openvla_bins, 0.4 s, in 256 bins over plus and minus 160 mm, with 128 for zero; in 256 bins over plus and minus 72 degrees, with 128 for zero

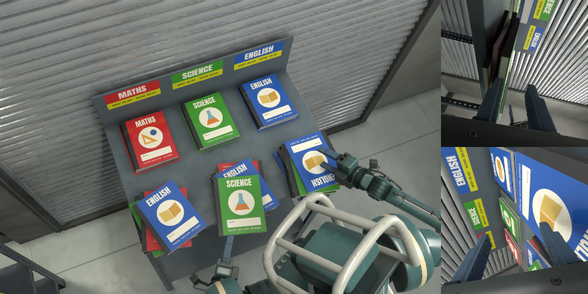R 337 35 1438, -65 -42 63, 26 66 70, 66. L 28 295 1373, 20 -86 48, 3 -48 -87, 30. Base. Camera 2302, 2 -45 -90

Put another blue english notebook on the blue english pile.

128 128 128 128 128 128 153 133 109 151 131 129 128 1 128 128 128
